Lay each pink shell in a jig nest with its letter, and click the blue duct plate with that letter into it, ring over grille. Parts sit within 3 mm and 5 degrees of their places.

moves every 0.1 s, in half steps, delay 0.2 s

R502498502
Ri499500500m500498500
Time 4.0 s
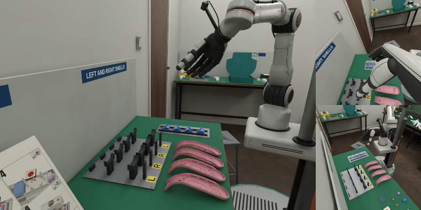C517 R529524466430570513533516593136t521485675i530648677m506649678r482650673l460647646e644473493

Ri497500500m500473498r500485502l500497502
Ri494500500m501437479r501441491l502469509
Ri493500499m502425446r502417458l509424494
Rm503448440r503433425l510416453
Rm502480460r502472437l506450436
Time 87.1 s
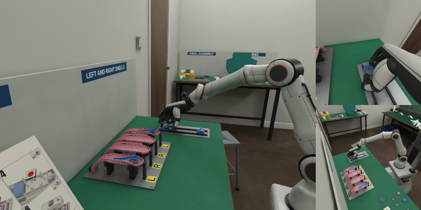C517 R511617517462588470438501579026t524533655i523600657m509562605r486557594l470555584e618524437

R502498500
Rt500504500i500497500
Rt501507500i501495500
Ri501494500
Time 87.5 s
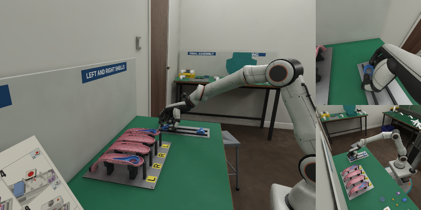C517 R511617517462588470438501579026t524533655i523600657m509562605r486557594l470555584e618524437

Ri501494500
Rt499499499i500498499
Rt499501498i500496498m500500497r500500497l500500498
Rt500503498m500499495r500500496l501500496
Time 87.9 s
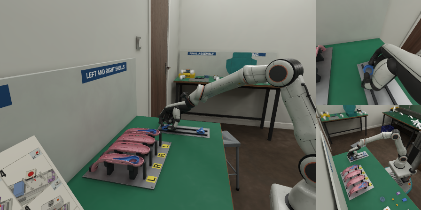C517 R511616517462588470438501579020t524537656i524596657m509562605r486557594l470555584e618524437

Rt500504498r500500496l501501496
Rt501506498i501495498m500500495r500500496l501501496
Rm500500495r500500496l501501496
Rm500500496r500501496
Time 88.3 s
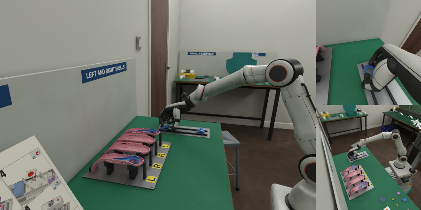C517 R511617517462588470438501579020t524537655i524595657m509561600r486557590l470556580e618524437

R500494498m500500496r500501496l500501497
R499474494502498500500m500500496r500501496l500501497
R498452490502492500500m500500496r500501496l500501497
R495440479500480500500m500501497r500501497l500501497
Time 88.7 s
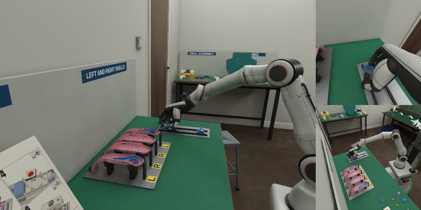C517 R511616517462588470438501579020t524537655i524595657m509561594r486558585l470557576e618523436

R491442470500470500500
R485446465500464500500m500502498r499502498l500501499
R486448461498462500500
R484454457498462500500
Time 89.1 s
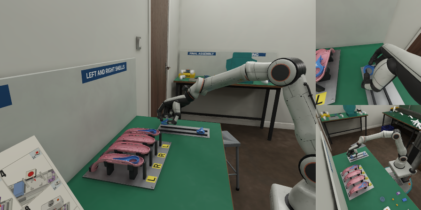C517 R510604512467588465426499568021t524537655i524595657m509562590r486559581l469559573e618523436

R483460455498464500500
R481470451498464500500
R482478447498464502500
R479488442498462502500
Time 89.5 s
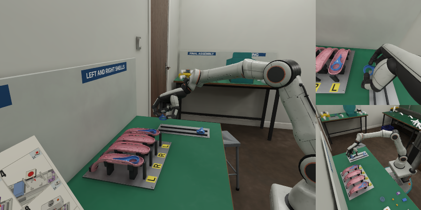C517 R506595502479588458411500545021t524537655i524595657m509563589r486560580l469559572e615526438

R477494438498462500500
R478500436498464500500
R478500436498464500500
R476500435498464500500
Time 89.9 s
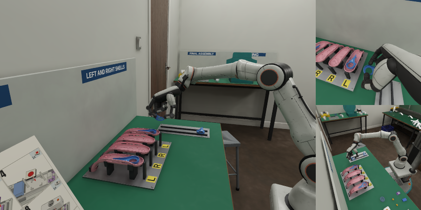C517 R502593490491588454402500519021t524537655i524595657m509563589r486560580l469559572e609529440

R476498435498464500500
R478500436498464500500
R478500436498464500500
R476500433498464500500
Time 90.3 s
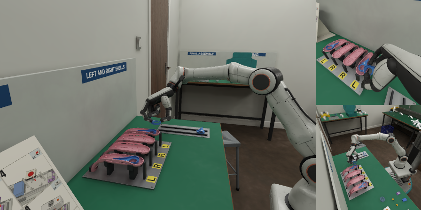C517 R498593476504588453400500492021t524537655i524595657m509563589r486560580l469559572e602534442

R476498433498464500500
R476500433498464500500
R478500434498464500500
R481504438498466500500
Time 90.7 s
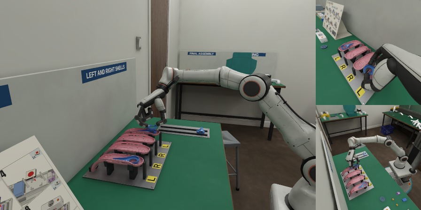C517 R493593462517588456406500466021t524537655i524595657m509563589r486560580l469559572e592542442

R484508449498468500500
R489514468498474500500
R496518487498484500500
R500512498498492500500
